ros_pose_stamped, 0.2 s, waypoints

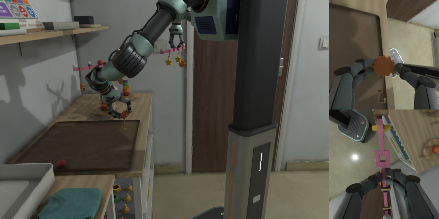R 675 -130 1218, 0 1 -100, 86 51 0, 2, tips 0 -10 145, 12 9 146, -12 9 146. L 362 392 959, 4 -54 -84, -57 -71 42, 47, tips 0 33 145, 12 -31 146, -12 -31 147. Base. Camera -784 830 1390, 81 -48 -33, -51 -86 -2
right_pose: {position: {x: 0.6755, y: -0.1296, z: 1.2179}, orientation: {x: -0.494, y: -0.869, z: -0.002, w: 0.002}}
right_gripper: {position: 0.0018}
right_thumb: {thumb_x: 0.0000, thumb_y: -0.0101, thumb_z: 0.1450}
right_index: {index_x: 0.0115, index_y: 0.0086, index_z: 0.1462}
right_middle: {middle_x: -0.0115, middle_y: 0.0089, middle_z: 0.1462}
left_pose: {position: {x: 0.3625, y: 0.3916, z: 0.9587}, orientation: {x: 0.918, y: -0.279, z: 0.104, w: 0.261}}
left_gripper: {position: 0.0470}
left_thumb: {thumb_x: 0.0000, thumb_y: 0.0329, thumb_z: 0.1454}
left_index: {index_x: 0.0115, index_y: -0.0310, index_z: 0.1464}
left_middle: {middle_x: -0.0115, middle_y: -0.0313, middle_z: 0.1466}
base: {forward: 0.0000, left: 0.0000, turn_left: 0.000}

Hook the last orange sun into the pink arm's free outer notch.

right_pose: {position: {x: 0.6758, y: -0.1309, z: 1.2178}, orientation: {x: -0.494, y: -0.869, z: -0.001, w: 0.002}}
right_gripper: {position: 0.0000}
right_thumb: {thumb_x: 0.0000, thumb_y: 0.0130, thumb_z: 0.1329}
right_index: {index_x: 0.0115, index_y: -0.0123, index_z: 0.1352}
right_middle: {middle_x: -0.0115, middle_y: -0.0110, middle_z: 0.1361}
left_pose: {position: {x: 0.4175, y: 0.2888, z: 0.9787}, orientation: {x: 0.903, y: 0.049, z: 0.073, w: 0.421}}
left_gripper: {position: 0.0328}
left_thumb: {thumb_x: 0.0000, thumb_y: 0.0262, thumb_z: 0.1440}
left_index: {index_x: 0.0115, index_y: -0.0250, index_z: 0.1454}
left_middle: {middle_x: -0.0115, middle_y: -0.0251, middle_z: 0.1455}
base: {forward: 0.0000, left: -0.0002, turn_left: 0.000}
